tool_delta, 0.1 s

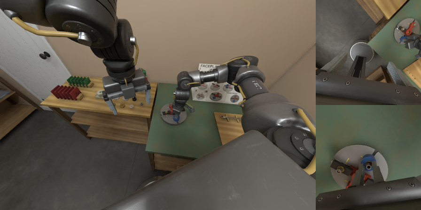R 135 607 429, 0 100 0, -49 0 -87, 21. L -93 286 246, 0 100 0, 92 0 40, 110. Base. Camera 675, 0 76 65, 100 0 0

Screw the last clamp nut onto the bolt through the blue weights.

R500500500500500439500 L500500500 B500500500
